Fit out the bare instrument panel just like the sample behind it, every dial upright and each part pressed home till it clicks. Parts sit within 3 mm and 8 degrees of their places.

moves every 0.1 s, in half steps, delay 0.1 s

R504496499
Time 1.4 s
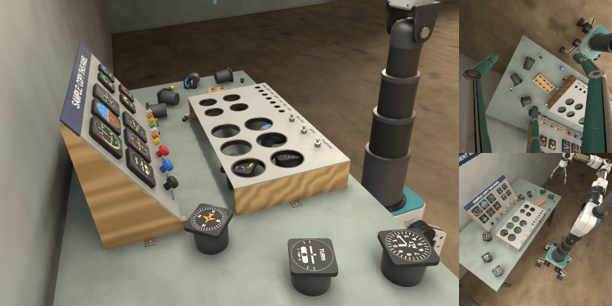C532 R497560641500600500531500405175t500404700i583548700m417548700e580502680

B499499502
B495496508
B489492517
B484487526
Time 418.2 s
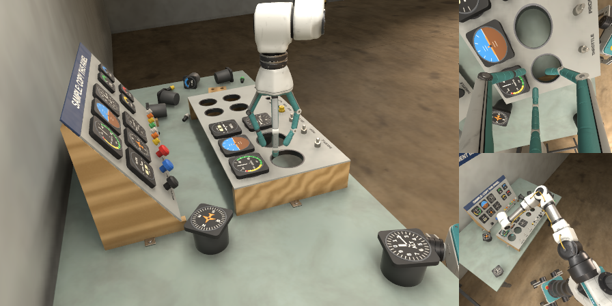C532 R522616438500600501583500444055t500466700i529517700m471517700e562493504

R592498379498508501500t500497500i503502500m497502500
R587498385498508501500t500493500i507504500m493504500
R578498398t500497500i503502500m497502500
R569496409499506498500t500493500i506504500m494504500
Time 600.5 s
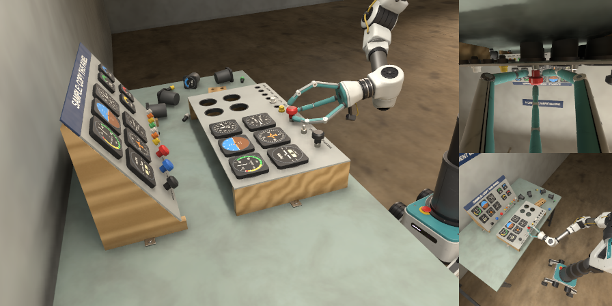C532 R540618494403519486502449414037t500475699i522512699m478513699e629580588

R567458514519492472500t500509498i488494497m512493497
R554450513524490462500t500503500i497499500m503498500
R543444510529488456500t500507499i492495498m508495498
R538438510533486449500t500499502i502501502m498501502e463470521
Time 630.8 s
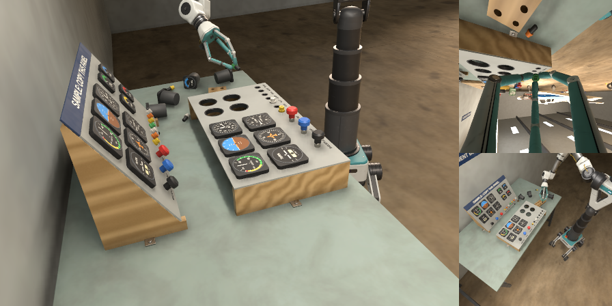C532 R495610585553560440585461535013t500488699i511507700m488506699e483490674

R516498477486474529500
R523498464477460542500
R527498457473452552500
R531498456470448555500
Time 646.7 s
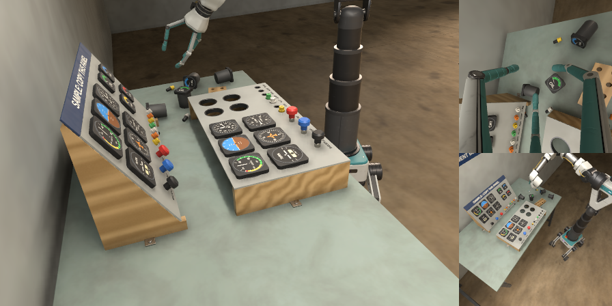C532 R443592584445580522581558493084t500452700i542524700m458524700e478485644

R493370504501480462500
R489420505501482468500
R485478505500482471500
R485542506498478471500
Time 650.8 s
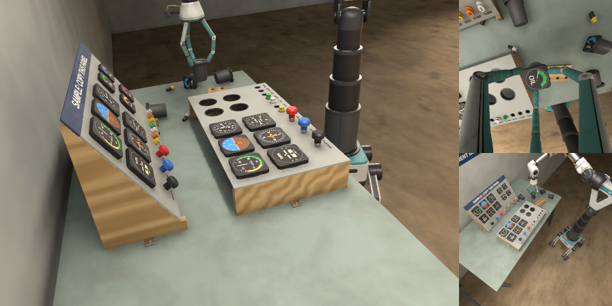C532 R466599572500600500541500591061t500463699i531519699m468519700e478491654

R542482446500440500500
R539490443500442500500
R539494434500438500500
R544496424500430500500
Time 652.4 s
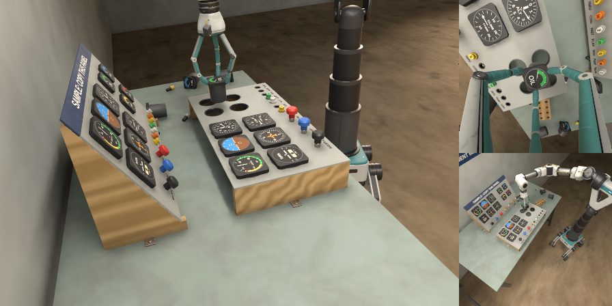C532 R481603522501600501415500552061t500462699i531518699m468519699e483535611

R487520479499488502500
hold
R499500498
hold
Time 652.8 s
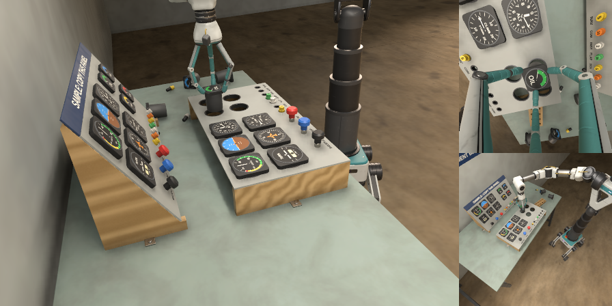C532 R479606518500600500412500548061t500462699i531518699m468519700e484536608

hold
Rm529477489
hold
hold
R501508502498500501500t500538489i457471481m544470480
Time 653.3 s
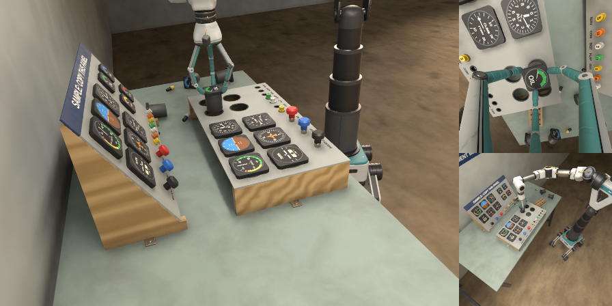C532 R479606518500600500412500548061t500462699i531518699m468518699e484536608

R498520501t500544486i450467476m551467475
R496536501i450467475m551466474
R498546501t500545485
R501558502t500544486
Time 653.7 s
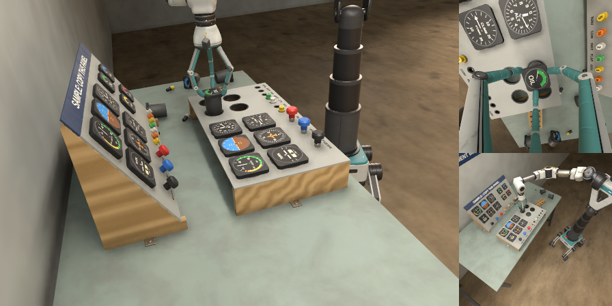C532 R479610518500600500412500548060t500462699i531518699m469518699e485538609

R503566503
R503566503
R503560503
R502552501
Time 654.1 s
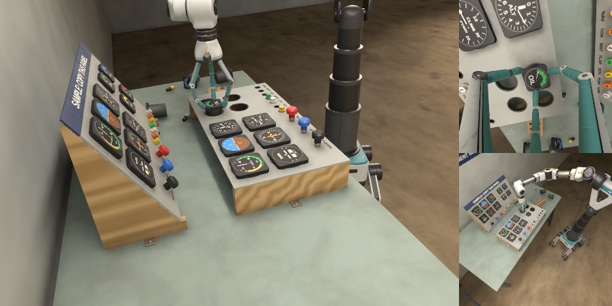C532 R478621518500600500412500548060t500462699i530518699m469518699e486542608

R502544501
R503542503
R502538501t500545485i448470476m552469476
R501524504502498499500
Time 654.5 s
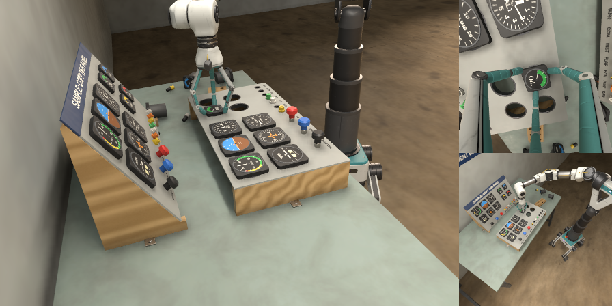C532 R479624518500600498412500548059t500463698i530518698m469519698e487542608

R501510504
R499496504
R501486504
R501484504
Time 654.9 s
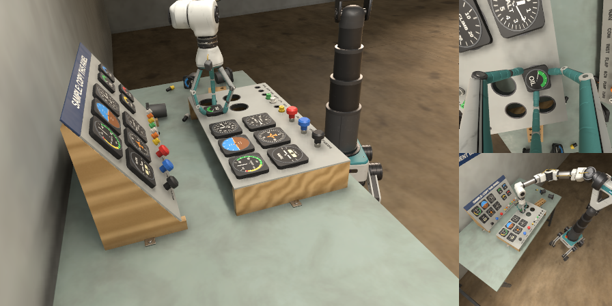C532 R479624518500600499412501547059t500464698i529520698m469520698e487542608

hold
hold
hold
R503490503t500523495i473483492m529483492
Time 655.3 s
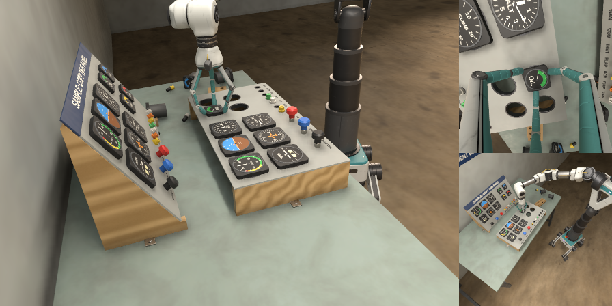C532 R479624518500600499412500547059t500464698i529520699m469520699e486542608

R507492502t500499500i499500500m500500501
Ri501500500m499500500
R506488505500502500500t500499500i501500500m499500500
R499470519502510499500t500499500i500500499m499500499
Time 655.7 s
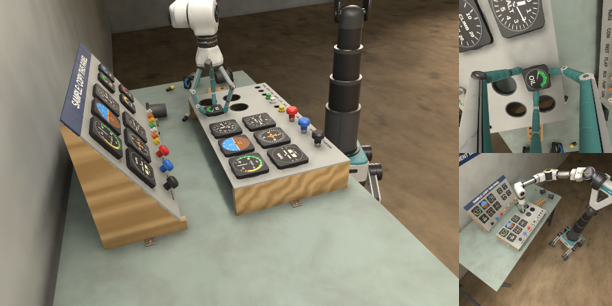C532 R479623518500600499412500547065t500462698i532521699m467521700e486542608

R492452536504518501500t500497500i500500499m499501499
R485452555504530501500t500495501i505502500m496502500
R480464566507540502500t500497501i505501501m497501501
R478478573509554503500t500497501i505501501m496501501
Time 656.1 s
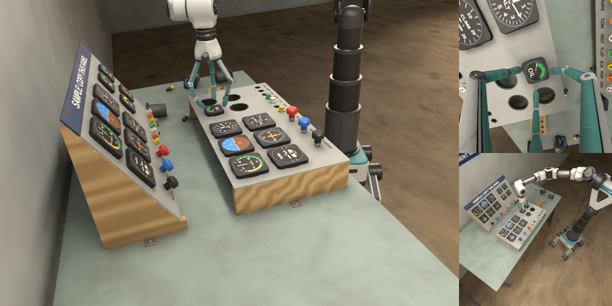C532 R477617524500600501418499557071t500457699i535522699m464522699e483537614

R478486575512566507500
R478490573514574511500i502500500
R480490568514578513500t500499500
R481492564515580514500i501500500
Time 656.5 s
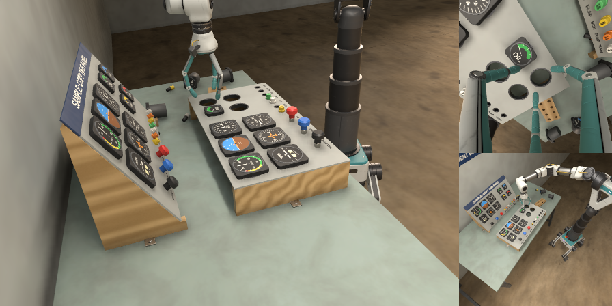C532 R473615536497600508444492582076t500456699i538523700m461523700e480534620

R482494559515582514500
R481496558515582514500
R483498555515582514500t500499501i501501500m499500500
R484498553515582516500
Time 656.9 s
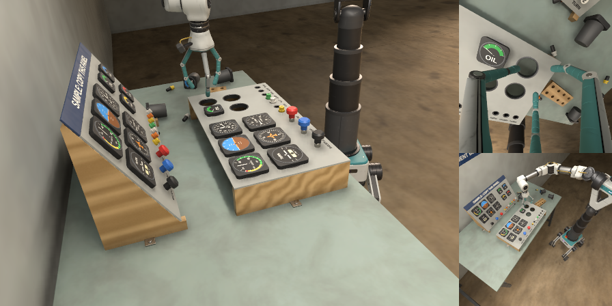C532 R469615546495598517486482597077t500455699i539523700m461523700e479532623

R484498553515582516500
R482496553515580516500
R482496553515580516500i501500500m499501500
R482496553514580519500
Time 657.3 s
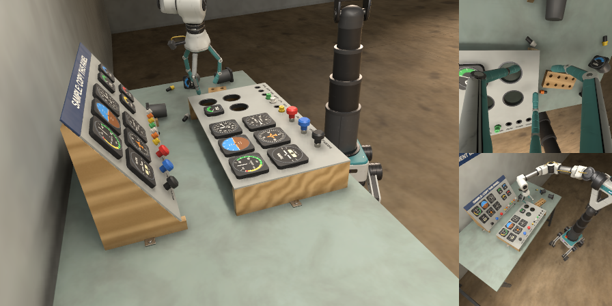C532 R466615555497596527532475591078t500454700i539523699m461523700e479531624

R482498553514580521500
R482498553515580523500
R482498553514578525500t500499500m499500500
R484498553515578529500
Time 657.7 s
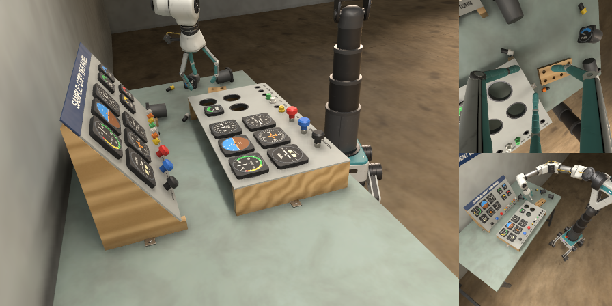C532 R463615564501594535571475565079t500454700i540523699m460523700e478530626

R485498555515576531500
R485498555516576533500
R483498555516576533500i501501500
R483498555516574535500
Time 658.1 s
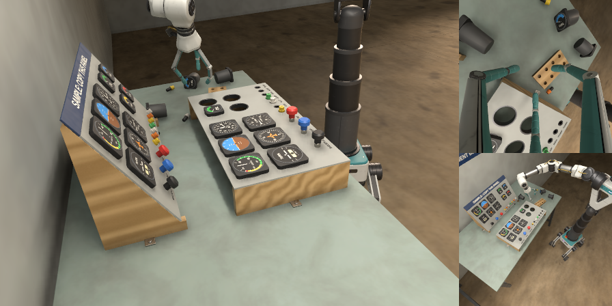C532 R460615572502591542595485527080t500453700i540523699m459523700e477529628

R482498553517574537500
R484498553520572540500
R484498553521570542500t500499500m499501500
R484498553521570542500
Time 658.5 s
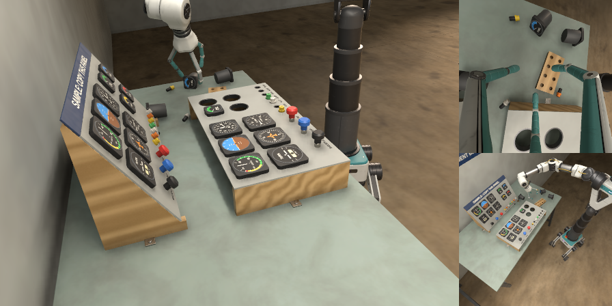C532 R457615581503586550599505485081t500453700i541524699m459523700e477528629

R484498553521570542500
R484498553521570542500
R482500553521568542500i501500500
R483502555521568544500
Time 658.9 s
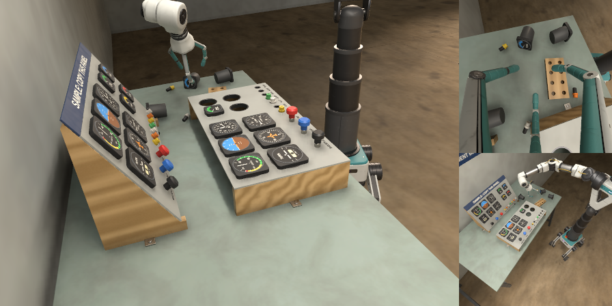C532 R454614590505581558582530451082t500452700i541524699m459524700e477528630

R481502558521568544500
R480504560521568544500
R479506563523568543500
R478512567524568545500
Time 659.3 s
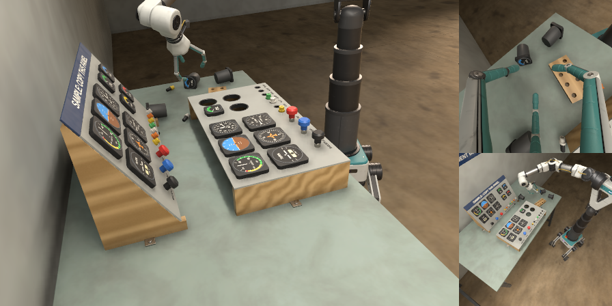C532 R451615599510575565548553431082t500452700i541524699m459524700e477529631

R477518571524566547500t500499500i501501500m499501500
R475526578522558546500
R476534582521550542500
R480540581516538535500
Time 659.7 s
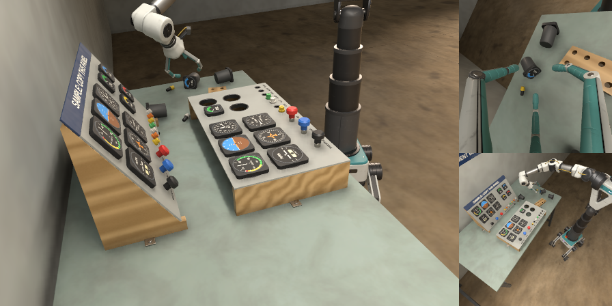C532 R447618611516570570506570429084t500452700i542524699m458525700e477530632

R489540570512526526500
R494530552507516517500
R499516532505508509500
R501506516
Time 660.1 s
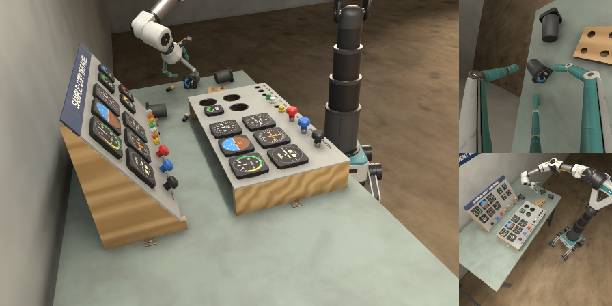C532 R444625622517567572486574434084t500452700i542524699m458525700e477531634

hold
R504498505
hold
hold
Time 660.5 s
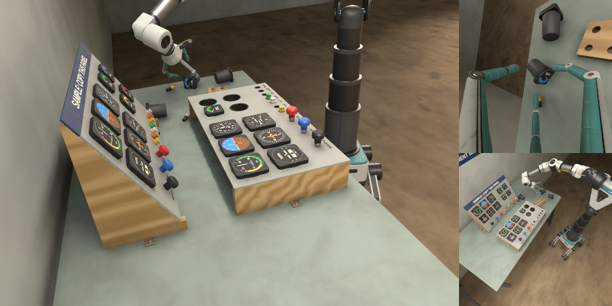C532 R444625623517567573485575435084t500452700i542524699m458525700e477531635

hold
R509518518
R514538533
R517552545
R515552545t500503500i498498500m502498500
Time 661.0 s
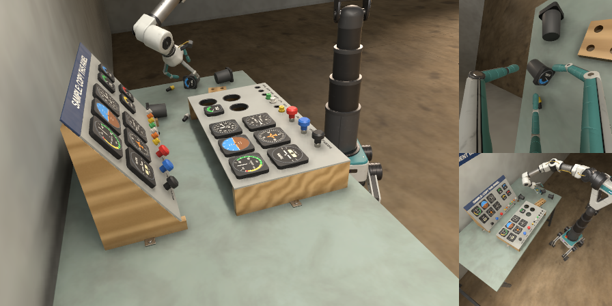C532 R445629626517567573485575435084t500452700i542524699m458525700e477532636

R512538534t500508500i493496500m507495500
R509522522t500512499i490494500m510494500
Rt500512499i490494500m511494500
Rt500501500i499500500m502499500
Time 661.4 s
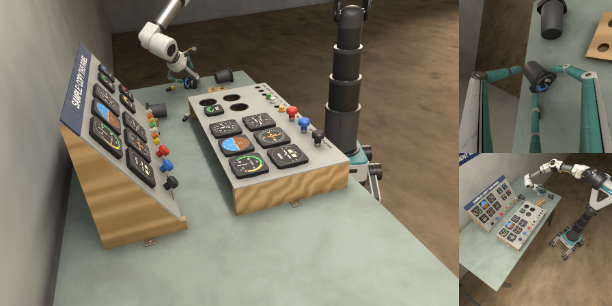C532 R446636631517567573485575435065t500462699i534520699m465520700e477533637

Rt500503499i492497498m508496498
Rt500512497i481490495m519490495
Rt500522494i470484491m531484491
R503494503496498501500t500517495i469485491m531486491
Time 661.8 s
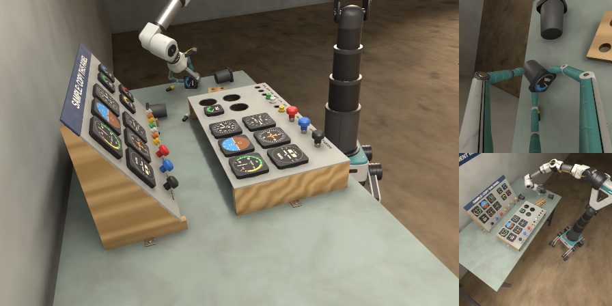C532 R447636631517567573485575435053t500474697i533514698m467514699e477533637

R504488513483498505500t500508498i470490492
R505478524467498508500t500496501i480497496m520496495
R510470535451498512500t500489503i487501499m513501498e485310527
R516466541439500514500i488502499m512502498e501282516
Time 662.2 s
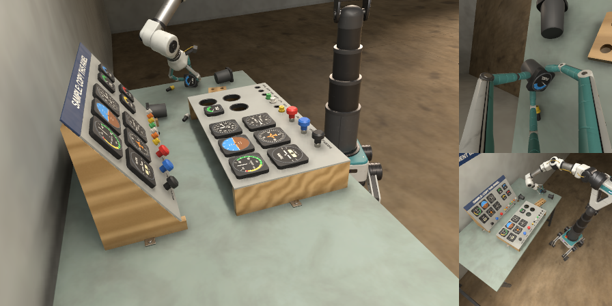C532 R446635633514574565484567428048t500479695i533511698m467511698e475516641

R518466547432502516500t500499501i483498497m517498497e521288521
R518468555427504515500t500511497i473490493m527491493e534324546
R516474562427506515500t500514496i470488491m530488492e542370579
R513476565432506516500t500508497i471490492e545410612
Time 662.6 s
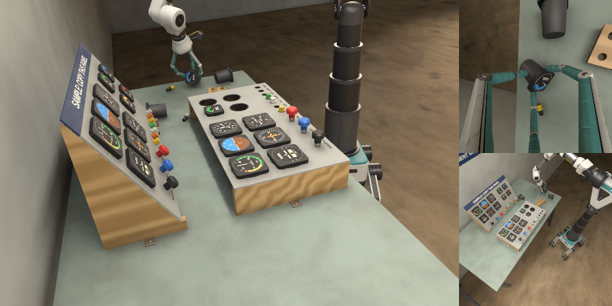C532 R449633636508594534481535408048t500479696i533511699m467512698e478484647

R510482562438504516500t500503499i473493493m527492493e542450636
R509490558444502514500t500501500i476496494m525494494e539484653
R511496553453502512500t500498501i478497495m522496495e539508655
R514500556467502510500t500498501i479498496m521497496
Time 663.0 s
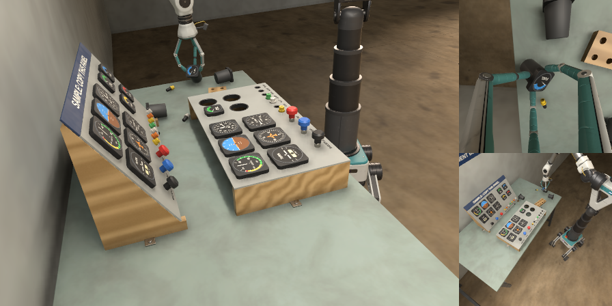C532 R449630643500600500478500402047t500479695i533511698m467511698e486476669

R519504559481500506500t500498501i480499496
R519506559490500503500t500499500i481497496m520496496
R517508549t500498501i483496497m518496497
R512506532t500491502i492501499m509501499
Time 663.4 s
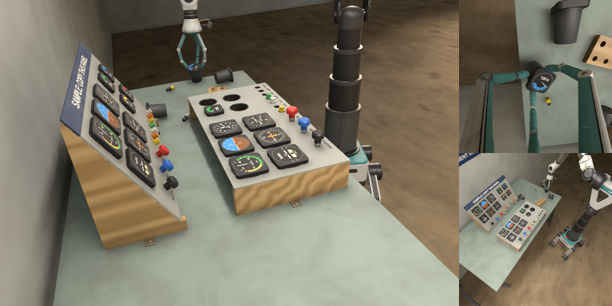C532 R451631652497599488477488403049t500477696i533511698m467511698e491478685

Rt500481503i504508501m497508501
Rt500478502i509511501m491511501
R504498499i509512501m492512501
Ri505507500m495507500
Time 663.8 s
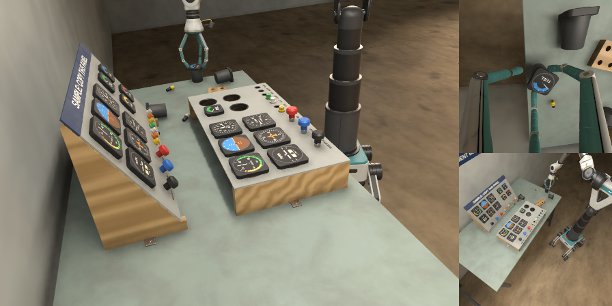C532 R452631655497599488477487403076t500455699i539520699m461521700e492478686

Ri501502500m499502500
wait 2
R502496499
hold
R502494499
R502494499
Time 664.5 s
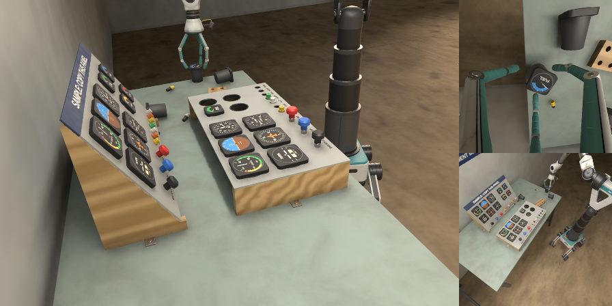C532 R452631655497599488477488403084t500452699i542524699m458525700e492478686

hold
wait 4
R501496496
hold
hold
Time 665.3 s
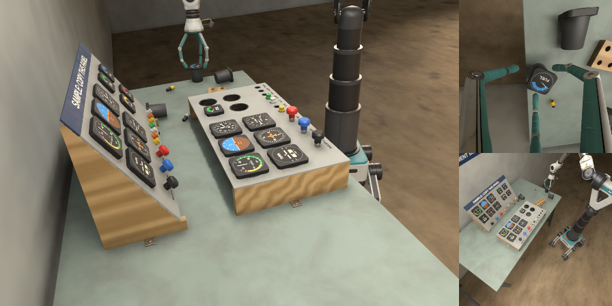C532 R452631655497599488477488403084t500452699i542524699m458525700e492478686

hold
R502482499501486502500
R502468499502474501500
R502464499503462503500
